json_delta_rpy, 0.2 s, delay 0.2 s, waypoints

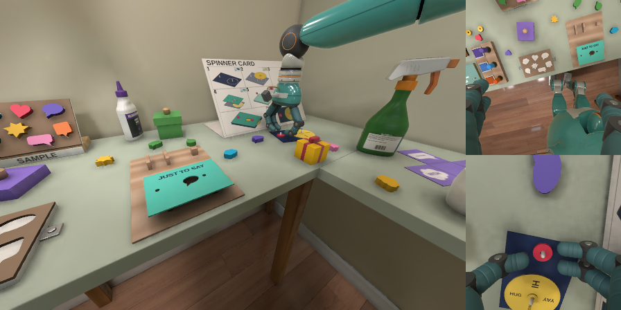R 605 -270 12, 0 0 -100, 96 29 0, 30, tips 0 -24 130, 12 23 131, -12 23 130. L 369 238 423, 0 0 -100, 0 -100 0, 126, tips 0 75 145, 12 -74 147, -12 -74 147. Base. Head -13 29. Camera 183 -20 188, 86 -19 -48, -22 -98 0

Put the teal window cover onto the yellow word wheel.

{"right": {"position": {"x": 0.0, "y": 0.0, "z": 50.0}, "grip": 0.69, "thumb": {"thumb_x": 0.0, "thumb_y": -30.4, "thumb_z": 16.0}, "index": {"index_x": 0.0, "index_y": 30.3, "index_z": 15.5}, "middle": {"middle_x": 0.0, "middle_y": 30.3, "middle_z": 15.9}}, "left": {"position": {"x": -0.6, "y": 0.0, "z": 0.4}, "rotation": {"roll": 0.0, "pitch": 0.1, "yaw": 0.0}}, "base": {"forward": -0.6, "left": 0.1, "turn_left": 0.0}}
